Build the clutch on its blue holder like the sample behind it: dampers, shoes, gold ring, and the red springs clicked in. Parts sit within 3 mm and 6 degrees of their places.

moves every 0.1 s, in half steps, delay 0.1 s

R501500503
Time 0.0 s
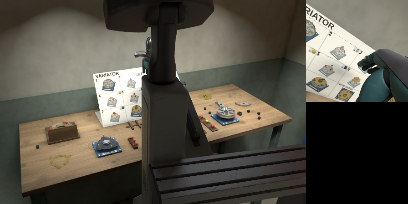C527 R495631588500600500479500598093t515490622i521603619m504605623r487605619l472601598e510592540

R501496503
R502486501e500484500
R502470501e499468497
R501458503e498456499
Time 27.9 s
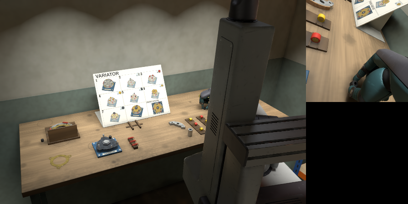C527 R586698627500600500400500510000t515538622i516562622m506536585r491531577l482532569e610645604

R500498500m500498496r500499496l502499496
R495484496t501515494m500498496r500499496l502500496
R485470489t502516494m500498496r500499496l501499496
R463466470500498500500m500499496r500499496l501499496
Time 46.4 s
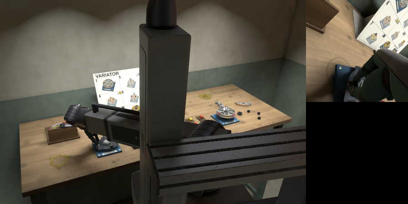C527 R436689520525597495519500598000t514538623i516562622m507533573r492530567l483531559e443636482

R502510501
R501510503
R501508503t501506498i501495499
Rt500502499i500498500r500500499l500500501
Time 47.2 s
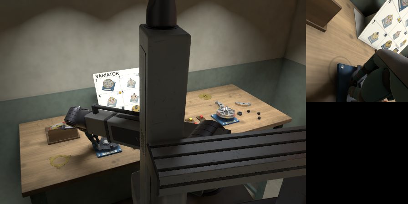C527 R436691520525597495519500598000t514537623i516564622m507533573r492530567l483531559e443638482

Rt500497499i499503500m500500499r501500500
Rt501493499i499506500m500501504r500500503l500500502
Ri499504500m500501508r500500505l500500502
Ri500501500m500502506r499501507l500500506
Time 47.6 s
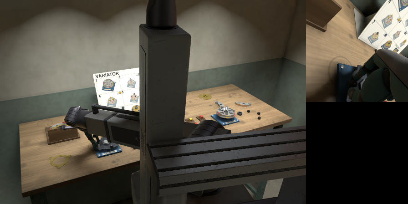C527 R436691520525597495519500598004t514531622i515568623m507534577r492530570l483531561e443638482

Ri500498500m499503505r499501506l500501507
R501488503i500497500m499501503r499501505l500502507
R501474503m499501503r500501503l500501502
R501464503m500501503l500501502
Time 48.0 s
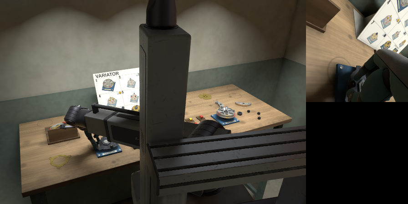C527 R436688520525597495519500598006t514530622i515566623m506535583r491531577l482532568e443636482

R501462503l500500502
R501464503m500501502l500500503
R502472501m500500503
R501484503
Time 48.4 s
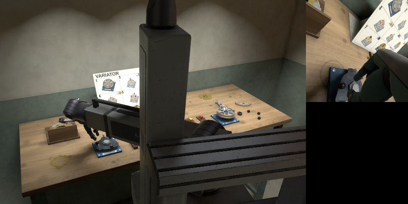C527 R436680520525597495519500598006t514530622i515565623m506537585r491531578l482532570e443629482

R501496503
hold
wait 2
Rt500496501i500506501m500502504
Rt500484503i502518501m499513520
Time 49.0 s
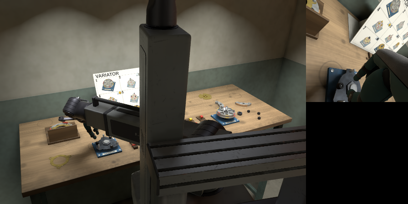C527 R436680520525597495519500598007t514529622i515566623m506537588r491531578l482532570e443629482

Rt500471502i504529499m498533533
Rt501469499i507530496m500552529
Rt501475498i506521496m501554516
Ri505511497m501534503
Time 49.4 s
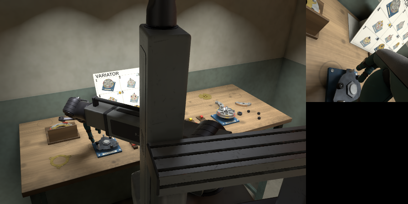C527 R436680520525597495519500598082t515496623i522600620m505587623r491531578l482532570e443629482

Rt500494499i502504499m501518500
hold
R505500504t500501499i500498501m500498500
R522500517499500502500t500505500i500495502m500492500
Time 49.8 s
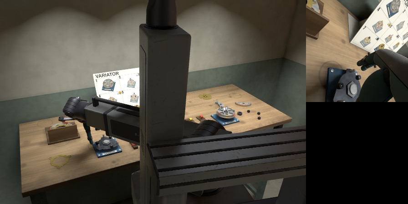C527 R436680521525597495519500598093t515491622i524603619m506603623r491531578l482532570e443629482

R544500533t500508500i500492503m500489500
R571502549501500504500t500510500i500491503m500489500
R590504561503500505500t500511499i500490502m500489499
R602504571503500505500t500511500i500490502m500489500
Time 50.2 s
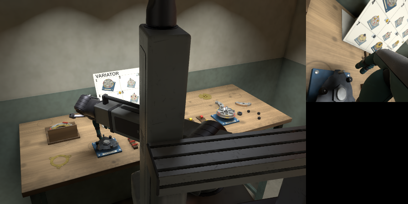C527 R450680530523597495519501598074t515502622i524592622m506589623r491531578l482532570e457629489

R607506575501500504500t500511500i500489501m500489500
R609506575501500504500t500509500i500489500m500495500
R609504575503500505500t500507500i500491500m500495500
R610504576503500505500t499506500i500499500m500496500
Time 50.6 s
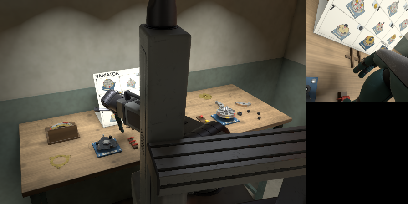C527 R474682546519598495519501598051t516514622i524579623m506580623r491531578l482532570e478630502

R610504576503500505500t499505500i500498500
R609504575503500505500t500498500i500497500
R609506575503500505500t501502499i500493499m500496499r500499497l500500499
R610506578503500503500t500499500i500501500m501500500r500500499l500500501
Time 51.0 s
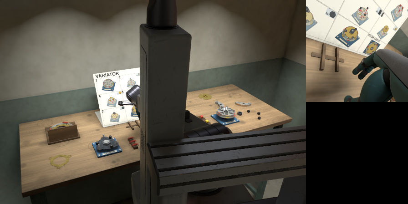C527 R498683563514599496519501598044t515516622i524575623m506576623r491531578l482532570e499631514

R610506578503500503500t500499500i500501500
R610506576503500505500t500501500m500502500
R610506576503500505500
R610506576503500505500t500502500
